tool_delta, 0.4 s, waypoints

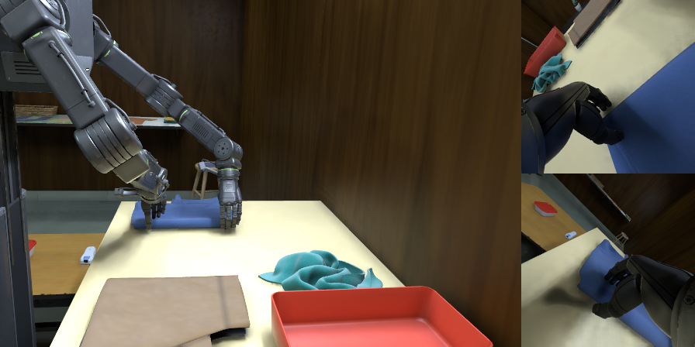R -294 427 1189, -3 98 18, -16 -18 97, 45, tips 13 10 105, 17 68 105, 3 68 106, -10 69 102, -23 71 92. L -87 428 1220, -3 98 17, -16 -17 97, 46, tips 13 -10 105, 18 -68 105, 3 -69 105, -11 -69 102, -23 -71 92. Base. Camera 454, 1 23 97, 100 -4 0

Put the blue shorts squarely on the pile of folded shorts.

R500498511500500500499t500500500i500500500m500500500r500501500l500500500 L500498510500500500501t500500500i500500500m500500500r500500500l500499500 B500500500
